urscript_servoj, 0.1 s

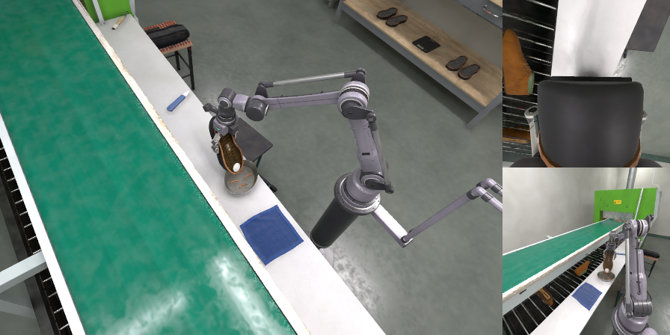R joints 55 33 120 0 89 -159, 304 -427 174, 1 -2 -100, -97 -25 -1, 83. Camera 689 157 1115, -36 -39 -84, -82 57 9
servoj([0.9513, 0.5697, 2.0860, -0.0019, 1.5486, -2.7748])
rq_move(56)

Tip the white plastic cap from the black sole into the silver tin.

servoj([0.9050, 0.4262, 2.1761, -0.0732, 1.4109, -2.7057])
rq_move(77)
